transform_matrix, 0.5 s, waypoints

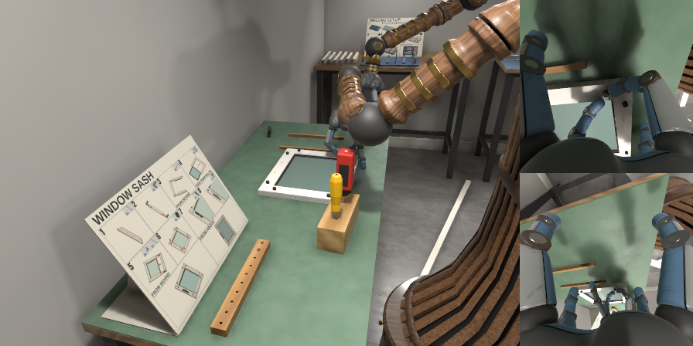R 418 -484 79, 12 32 -94, -42 87 25, 195, tips 0 -109 179, 110 0 179, 0 110 179, -110 0 179. L 477 -210 28, 2 1 -100, -86 -52 -2, 17, tips 0 18 162, 126 0 172, 0 -18 161, -129 0 170. Base. Camera 442 1147 653, 23 -86 -46, -97 -23 -6
right matrix: -0.898 -0.423 0.123 0.418 -0.367 0.872 0.324 -0.484 -0.244 0.246 -0.938 0.079; gripper: 0.195; thumb: 0.000 -0.109 0.179; index: 0.110 0.000 0.179; middle: 0.000 0.110 0.179; ring: -0.110 0.000 0.179
left matrix: 0.516 -0.857 0.017 0.477 -0.857 -0.516 0.006 -0.210 0.003 -0.018 -1.000 0.028; gripper: 0.017; thumb: 0.000 0.018 0.162; index: 0.126 0.000 0.172; middle: 0.000 -0.018 0.161; ring: -0.129 0.000 0.170
base: 0.000 0.000 0.000

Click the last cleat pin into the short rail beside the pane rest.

right matrix: -0.898 -0.423 0.122 0.418 -0.367 0.872 0.323 -0.483 -0.244 0.245 -0.938 0.079; middle: 0.000 0.109 0.179; ring: -0.109 0.000 0.179
left matrix: 0.515 -0.857 0.009 0.478 -0.857 -0.515 0.000 -0.210 0.005 -0.008 -1.000 0.041; gripper: 0.020; thumb: 0.000 0.020 0.163; index: 0.145 0.000 0.158; middle: 0.000 -0.019 0.162; ring: -0.145 0.000 0.159
